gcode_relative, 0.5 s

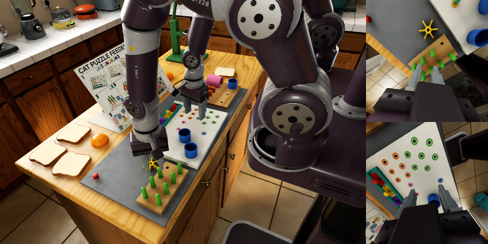R 387 -67 102, -1 1 -100, -98 22 1, 58. L 375 225 114, 1 1 -100, -77 -64 -1, 28. Base. Camera 56 564 640, 41 -66 -63, -87 -48 -6

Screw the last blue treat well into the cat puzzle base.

T1 G91 G1 X-8.6 Y-114.6 Z0.2 A0.4 B-0.5 C50.9 S58.2
T2 G91 G1 X5.0 Y-23.1 Z-18.0
